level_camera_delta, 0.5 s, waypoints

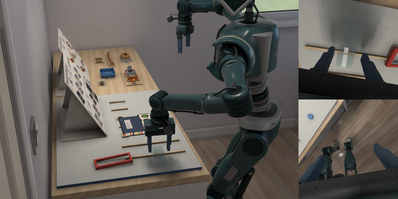R 165 613 1998, 0 100 0, 39 0 92, 110. L 24 816 1362, -2 100 9, -99 0 -14, 60. Base. Camera 871, -1 41 91, 100 2 0

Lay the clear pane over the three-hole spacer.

R500500500 L502524496 B500500500
